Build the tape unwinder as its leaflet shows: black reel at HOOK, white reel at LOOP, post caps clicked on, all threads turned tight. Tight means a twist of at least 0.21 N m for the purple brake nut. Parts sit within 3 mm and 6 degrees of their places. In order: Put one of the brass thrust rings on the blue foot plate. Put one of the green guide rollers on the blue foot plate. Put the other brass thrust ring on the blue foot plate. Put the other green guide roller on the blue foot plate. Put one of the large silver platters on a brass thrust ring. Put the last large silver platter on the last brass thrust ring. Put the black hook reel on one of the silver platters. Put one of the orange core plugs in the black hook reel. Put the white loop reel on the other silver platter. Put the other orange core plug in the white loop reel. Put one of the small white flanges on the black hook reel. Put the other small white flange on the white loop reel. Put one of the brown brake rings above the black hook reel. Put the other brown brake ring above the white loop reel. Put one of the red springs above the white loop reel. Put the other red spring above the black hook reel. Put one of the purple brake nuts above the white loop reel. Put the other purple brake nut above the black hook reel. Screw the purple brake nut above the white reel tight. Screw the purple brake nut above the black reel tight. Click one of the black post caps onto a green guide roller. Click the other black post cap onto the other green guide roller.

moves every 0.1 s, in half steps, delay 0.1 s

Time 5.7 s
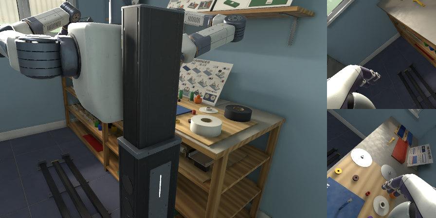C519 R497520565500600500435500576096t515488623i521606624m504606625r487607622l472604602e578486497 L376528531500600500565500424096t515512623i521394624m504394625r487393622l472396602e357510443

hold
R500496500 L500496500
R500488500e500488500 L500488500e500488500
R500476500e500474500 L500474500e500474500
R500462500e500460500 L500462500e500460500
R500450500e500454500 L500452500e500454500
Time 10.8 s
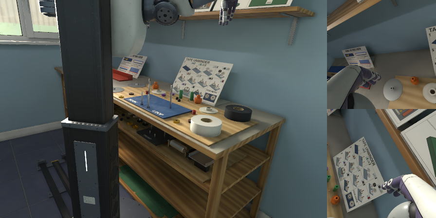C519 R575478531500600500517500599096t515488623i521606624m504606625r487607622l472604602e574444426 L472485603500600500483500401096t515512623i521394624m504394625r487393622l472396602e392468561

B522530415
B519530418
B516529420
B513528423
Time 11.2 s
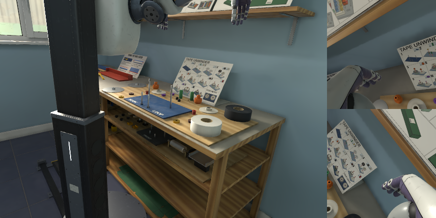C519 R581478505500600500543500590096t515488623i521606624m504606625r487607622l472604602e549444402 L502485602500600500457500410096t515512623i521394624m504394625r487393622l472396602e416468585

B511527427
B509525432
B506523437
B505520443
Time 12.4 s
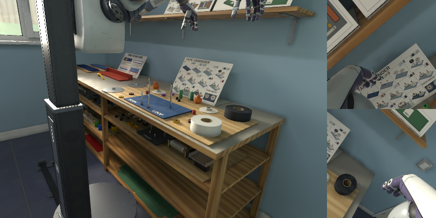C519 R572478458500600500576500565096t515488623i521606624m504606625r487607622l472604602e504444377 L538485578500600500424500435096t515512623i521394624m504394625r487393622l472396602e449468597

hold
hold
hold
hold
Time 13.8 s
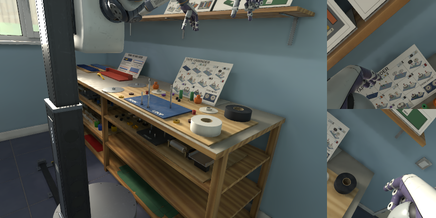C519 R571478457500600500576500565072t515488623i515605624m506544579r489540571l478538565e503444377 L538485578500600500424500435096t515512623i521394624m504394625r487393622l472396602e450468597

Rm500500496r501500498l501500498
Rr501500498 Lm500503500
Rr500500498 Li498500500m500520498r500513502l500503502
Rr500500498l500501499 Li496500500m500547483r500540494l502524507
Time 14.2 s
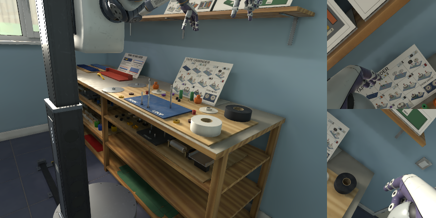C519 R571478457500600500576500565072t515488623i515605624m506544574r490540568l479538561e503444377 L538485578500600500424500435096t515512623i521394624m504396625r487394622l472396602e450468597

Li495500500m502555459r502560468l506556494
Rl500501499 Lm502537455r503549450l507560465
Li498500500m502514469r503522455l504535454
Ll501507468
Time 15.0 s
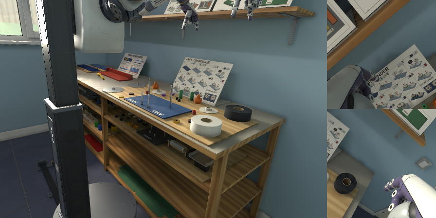C519 R571478457500600500576500565072t515488623i515605624m506544574r490540567l479539560e503444377 L538485578500600500424500435072t515512623i515394624m506456574r490460567l479461561e450468597

hold
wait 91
R503506504
R507512508502498501500
R512524515503494504500e526528502
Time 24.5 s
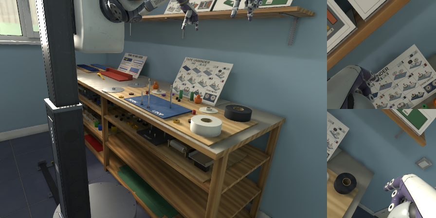C519 R572479458500600500576500565072t515488623i515605624m506544574r490540567l479539560e504444377 L538485578500600500424500435072t515512623i515394624m506456574r490460566l479461560e450468597

R517532520504492505500e537542506
R519544528505492507500e545550510
R523552534507490508500e551558515
R522560545507488508500e557568520
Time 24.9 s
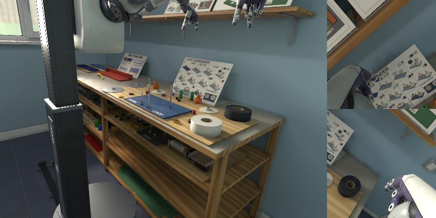C519 R575485462496600503573501569072t515488623i515605624m506544574r490540567l479539560e510451378 L538485578500600500424500435072t515512623i515394624m506456574r490460566l479461560e450468597

R520568553509488509500e559578526
R518578561508486511500
R513584570510486512500
R509590579510484512500
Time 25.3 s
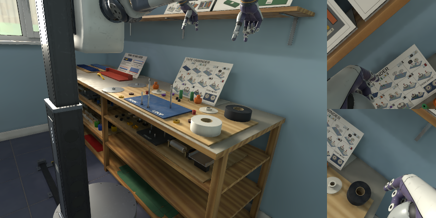C519 R578501475487599509565502576072t515488623i515605624m506544574r490540567l479539560e524471385 L538485578500600500424500435072t515512623i515394624m506456574r490460566l479461560e450468597

R501592586510484512500
R492594593510482512500
R483594599510484512500
R472592602508484511500
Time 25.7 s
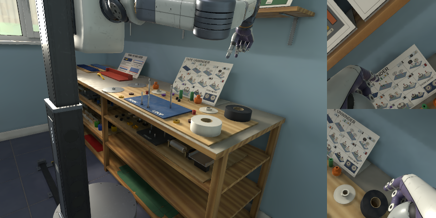C519 R577520493477596513556502583072t515488623i515605624m506543574r490540567l479539560e533491398 L538485578500600500424500435072t515512623i515394624m506456574r490460566l479461560e450468597

R463586602507482513500e520592578
R458580602508482511500e511594582
R453574600508484511500e503586581
R449566595506486510500e498576578
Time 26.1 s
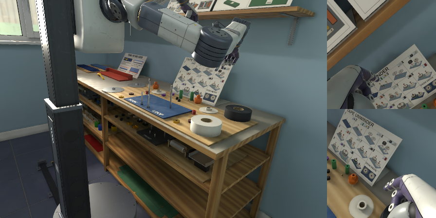C519 R570534511469594515546501589072t515488623i515605624m506543574r490540567l479539560e536505409 L538485578500600500424500435072t515512623i515394624m506456574r490460566l479461560e450468597

R446556587504486509500e495564571
R447546576505486507500e491556565
R452538567505488507500e489546555
R461530554504492505500e488536545
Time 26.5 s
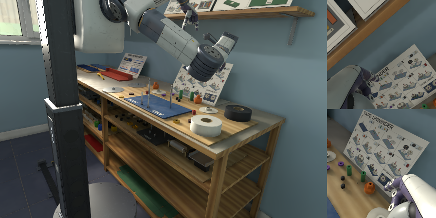C519 R559545527462591514537501593072t515488623i515605624m506543574r490540567l479539560e535518424 L538485578500600500424500435072t515512623i515394624m506456574r490460566l479461560e450468597

R467520542503494504500e491526536
R477512527502496501500e493518523
R487508516502498501500
hold
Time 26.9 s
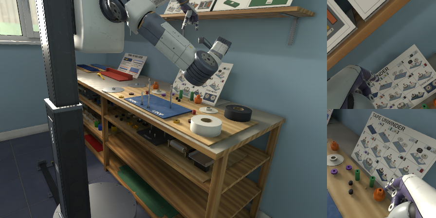C519 R553549535459590514533500594072t515488623i515605624m506544574r490540567l479539560e533524432 L538485578500600500424500435072t515512623i515394624m506456574r490460566l479461560e450468597

hold
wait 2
L500502500
L497508501497502501500
L495518502493506501500
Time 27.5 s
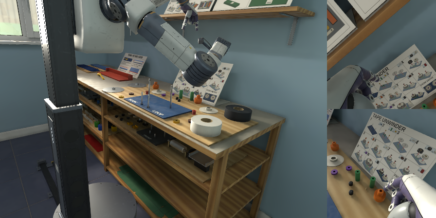C519 R553549535459590515534500594072t515488623i515605624m506543574r490540567l479539560e533525432 L538485578500600500424500435072t515512623i515394624m506456574r490460566l479461560e450468597

L492528503489508503500e487532511
Re502502501 L487538504485510503500e486546513
L482546504482512504500e481554515
R500498500 L479552505478516502500e473566518
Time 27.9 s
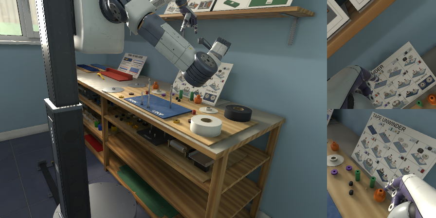C519 R553549535459590515534500594072t515488623i515605624m506543574r490540567l479539560e533525432 L536490578498600494421495439072t515512623i515394624m506456574r490460566l479461560e448473599

L473560509477516501500e466572518
L466566509473518500500e460582517
L461568514473518500500e451584515
L455570517472518497500e443594511
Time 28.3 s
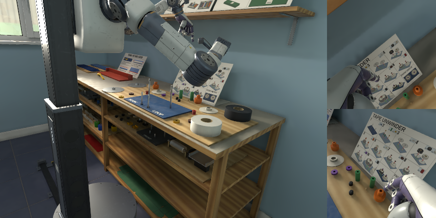C519 R553549535459590515534500594072t515488623i515605624m506543574r490540567l479539560e533524432 L531501578496598478415485450072t515512623i515394624m506456574r490460566l479461560e442487602

L447572520471516496500e433594508
L441574523472514492500e424594503
L434574527475514492500e415590499
L426574529478512491500e409586493
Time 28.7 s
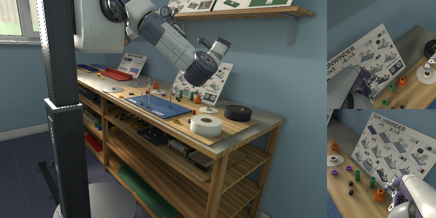C519 R553549535459590515534500594072t515488623i515605624m506543574r490540567l479539560e533524432 L521515581495592461409479463072t515512623i515394624m506456574r490460566l479461560e429505604

L421570531480510490500e403580488
L414570532484506487500e394572483
L411564533487506486500e389564479
L407560531491504486500e391552475
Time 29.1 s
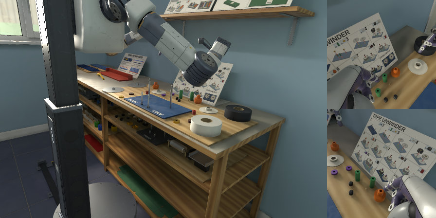C519 R553549535459590515534500594072t515488623i515605624m506543574r490540567l479539560e533524432 L506529587499586449406482472072t515512623i515394624m506456574r490460566l479461560e410521602

L406554530495504488500e392540473
L405548527498502490500e395528473
L408542525502502492500e399518473
L411536519505504494500e406510474
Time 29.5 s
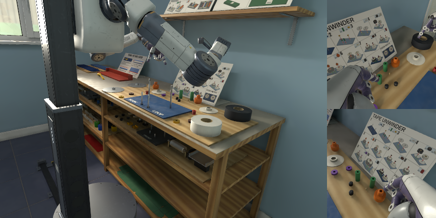C519 R553549535459590515534500594072t515488623i515605624m506543574r490540567l479539560e533524432 L488540593505584446404490475072t515512623i515394624m506456574r490460566l479461560e388530597

L417528518508504493500e411502476
L423522514508504493500e417494477
L429518511509504496500e427490480
L437514508508506497500
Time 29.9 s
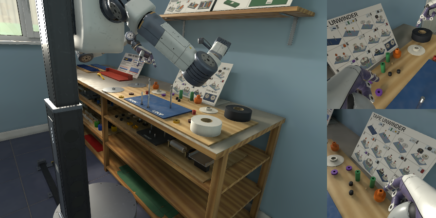C519 R553549535459590515534500594072t515488623i515605624m506543574r490540567l479539560e533524432 L470546597509586450403497477072t515512623i515394624m506456574r490460566l479461560e366530591

L447510506508506497500
L457506505507504499500
L464504504507504499500
L472502501
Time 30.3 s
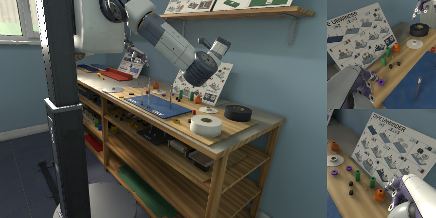C519 R553549535459590515534500594072t515488623i515605624m506543574r490540567l479539560e533525432 L459548598508589455402499480072t515512623i515394624m506456574r490460566l479461560e357527588

L481502502503502499500
L491502500
hold
L500500500
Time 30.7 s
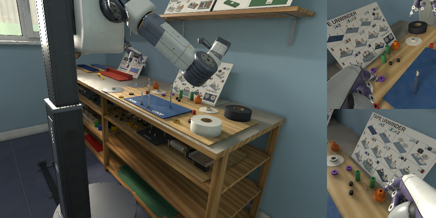C519 R553549535459590515534500594072t515488623i515605624m506543574r490540567l479539560e533525432 L456549599508590456402500481072t515512623i515394624m506456574r490460566l479461560e354527587

hold
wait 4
R501506512t500509502i500485502 L493510496t500491502i500509502
R504514527t500512502i500483502 L482522491t500488502i500511502
R506526553t500513501i500486501 L464546483t500487501i500514501
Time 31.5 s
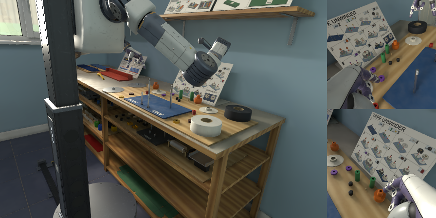C519 R553549536459590515534500594062t515493624i515596625m506543574r490540567l479539560e533525433 L455550598508590456402500481064t515507624i515400625m506456574r490460566l479461560e354527587

R511534575t500510500i500489500 L450564479502502501500t500490500i500511500
R511544591500498500500t500509500i500490500 L440578473t500491499i500510499
R515546598t500510500i500490500 L438582472t500490500i500510500
R516548600t500509500i500490500 L435586469t500489500i500505500
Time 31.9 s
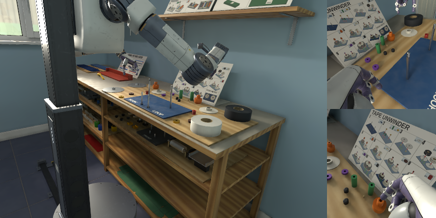C519 R555557551458590514533500595040t515507625i515581626m506543574r490540567l479539560e533527446 L445562594508590457402500482042t515493625i515415625m506456574r490460566l479461560e346527579

R516548600t500508500i500495500 L438586468t500496500i500505500
R513550601t500509500i500496500 L447584468t500498500i500504500
R513550597t500500499i500495499r500501499 L463574472t500498500
R507554587t501513497i502482496m500500498r500501498l500500498 L481556476t500501500i500501500
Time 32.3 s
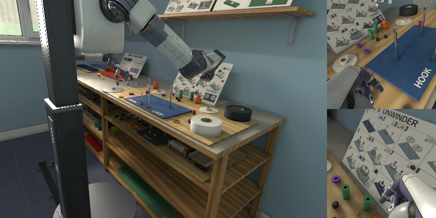C519 R558567573458590514532500595025t515518625i515573626m506543574r490540566l479539560e530524474 L433581587508590457402500482031t515486625i515423625m506456574r490460566l479461560e336529564

R500554570t500504499i500496499m501500500r500500499l500500499 L493538483t500493499i500508499m500500499r500500499l500500499
R494546542t501516497i501489497m500500498r500500498l500500498 L500518491t500500499i500501500m501500500r499500500l499500500
R493534521t499498501i498510502m500500501r500500501l500500501 Lt500499500i500498500l500500501
R495518506i499509502 Lm500500501r500500501l500500501
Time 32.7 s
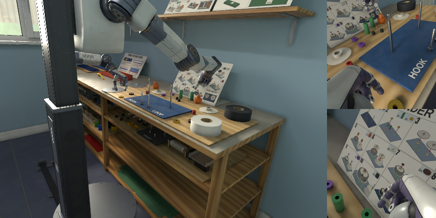C519 R558576583458590514532500595009t516528623i516561623m506543573r490540565l478539558e526521486 L432586585508590457402500482027t515483624i515426625m506456574r490460566l478461559e336530561

Rt499493502 Ll501500500
hold
hold
hold
R496510503 L502512496
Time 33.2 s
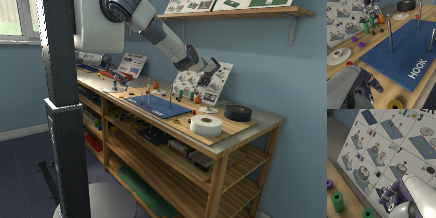C519 R557577584459590514533500594021t515521625i515572626m506543574r490540566l478539560e525521487 L432586585508590457402500482029t515484624i515423625m506456574r490460566l479461560e336530561

R491522504 L503526490
R486532506 L505536487
R484534505 L506538485
R487530504 L503534486
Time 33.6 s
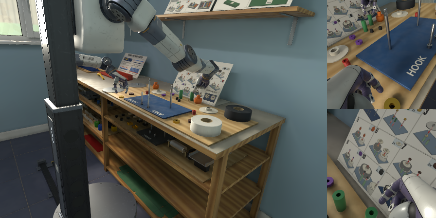C519 R555582584459590514533500594021t515521625i515572626m506543574r490540566l478539560e524521489 L433591583508590457402500482029t515484624i515423625m506456574r490460566l479461560e337532560

R489526503 L501528485
R492516503 L500518491501500498500
R495510502t500507500i500493500 L501512494t500494500i500505500
R497506501i500488500 Lt500488500i500512500
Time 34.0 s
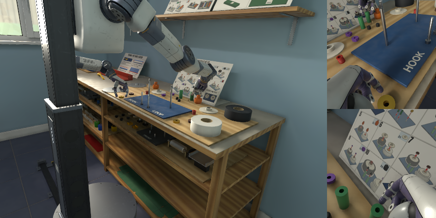C519 R553586585459590514533500595021t515522625i515572626m506543574r490540566l478539560e522522491 L434595581508590457402500482030t516484625i515423625m506456574r490460566l479461560e338534557

R499506502499500502500t500506500i500494500 L500508496t500494500i500506500
Rt500505500i500494500 Lt499492499i500504499m500500499r500500499l500500499
Rt500500499i500498500 Lt499487497i501508498m500500497r500500497l500500497
Rt500505498i501492498r500500499l501500499 Lt499482496i501513497
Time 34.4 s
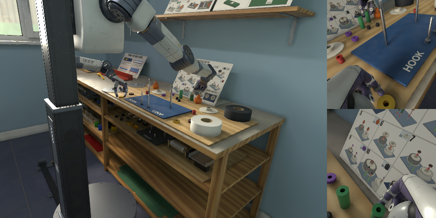C519 R553587585458590514533500595010t515528625i515563626m506543574r490540566l478539560e521522492 L433595580507590457402500482019t517478624i516433625m506456573r490460565l479461559e338534558

R500498500t501511497i502488496m500500497r500500497l501500497 Lt499484497m500500497r500500497l501500497
R500486500t502515496i503485495 Lm500500497r500500497l501499497
R499472497i502487495m500500497r500500497l501500497 L501504498t499485497m500500497r500500497
R485458485500498500500t502515496i502486495m500500497r500500497 L501496498i502511497m500500497r500500497l500500498
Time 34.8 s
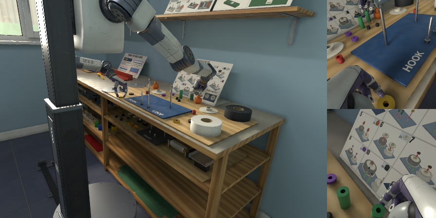C519 R553584585458590514533500595008t515529624i516561625m506543571r490540563l479539557e522523489 L433595580508590457402500482016t517476624i515434625m506456569r490460561l479460555e338534557

R465452468500496500500m500500497l500500498 L503482499m500500497r500500497l500500498
R438452450500494500500m500500497r500500497l500500498e515544397 L510454498t500487497i502510497m500500497l500500498
R420460434500492500500 L518426496t501492499i500507499m500500497r500499498l500499498
R406470424501490503500m500500497r500500497l500501498 L533408492t502494499i500506499
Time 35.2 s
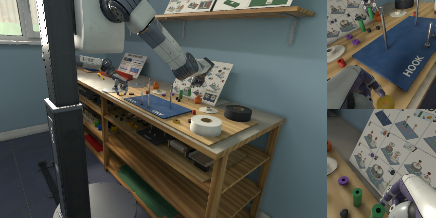C519 R543575576459590513530500595008t515529624i516561625m506544568r491540560l479539554e525531471 L435588580508590457402500482016t515475624i516433625m506456565r490460558l479460552e337532559

R404474421501488503500 L549402492t502492499i500507499m500499498r499498499l500499499
R406474424501488503500m500500497r499501498l500501498 L564404490t502491498i501510497l500499499e533510542
R409474424499488502500 L574410488t501489498i501511497
R407474423499488502500 L585420483t501488497i502512496m500500499r500499499
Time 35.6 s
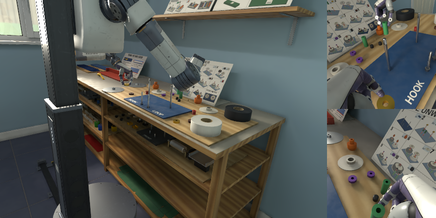C519 R526571563458590510524500597008t515529624i516561625m507544565r490541557l479540552e524536457 L445571578508590457402500482016t516475624i515433625m506455563r490458557l478459551e340531565

R405474422499488502500m500501498r500501499l500501499 L595432482t501486497i502513497
R406476424499488502500 L603448479r500499499
R406476424499488502500 L609458480498498499500
R409476424499488502500i502487496r500502499 L601472483i502513496e612538522
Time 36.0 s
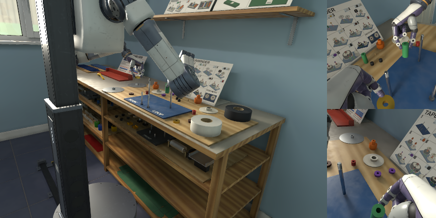C519 R508566547457590507516500599009t515529624i516561625m507545563r490542556l478541551e521539441 L463559575508590457402500482016t516475624i515433625m506455563r490457556l478458551e356537575

R407476423501488503500 L591482484e602532512
R413482428502490501500 L563496487e569520502
R420488436500492500500 L538508492
R442498454 L513512497
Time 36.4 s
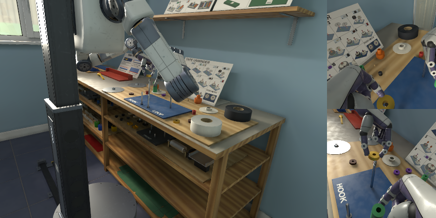C519 R490562532457590505510500600009t515529624i515561625m507545562r490543556l478542551e518539428 L480556572508590457402500481016t516475624i515433625m506455563r490457556l478458551e375544578

R465508473499496502500 L503506499
R486510488
R496506495 L502500501
hold
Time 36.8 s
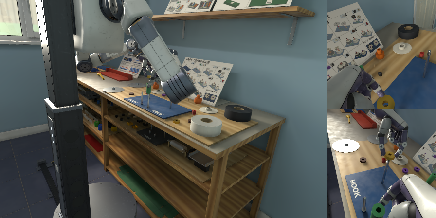C519 R483563527456590503507500600009t515529624i515561625m507545562r490543556l478542551e515538422 L480557572509590457402500481016t516475624i515433625m506455563r490457556l478458551e376544578

hold
hold
R501502503 L499500502
L498500504497500501500
R501502503501500498500 L498506504
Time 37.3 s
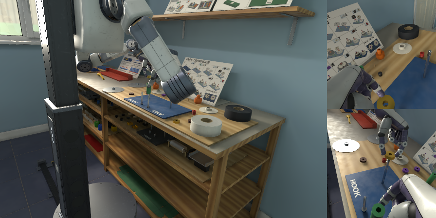C519 R483563527456590503507500600009t515529624i515561625m507545562r490543556l478542551e515538422 L481557572509590457402501481016t516475624i515433625m506455563r490457556l478458551e376544578

R499502502 L499510502497500501500
R497508501 L498516499
R498512499 L498516499
R500516500
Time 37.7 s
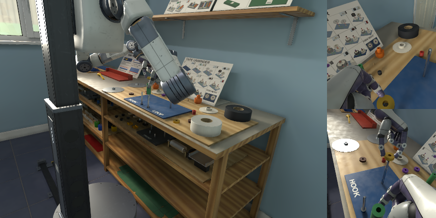C519 R483564528457590503507500600009t515529624i515561625m507545562r490543556l478542551e515539422 L480560572508589455402500481016t516475624i515433625m506455563r490457556l478458551e376544577

R500516500 L500504500
R500512500
hold
hold
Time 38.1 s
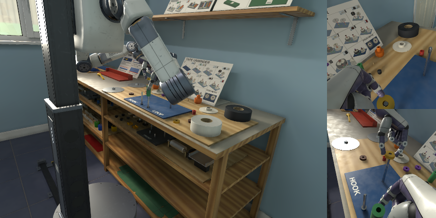C519 R483567528456590503507500600009t515529624i515561625m507545562r490543556l478542551e514539421 L480561572508589455402500481016t516475624i515433625m506455563r490457556l478458551e375544577

Lt502487497
hold
R500506500 L500506500
R500518500 L500518500
R500536500 L500540500
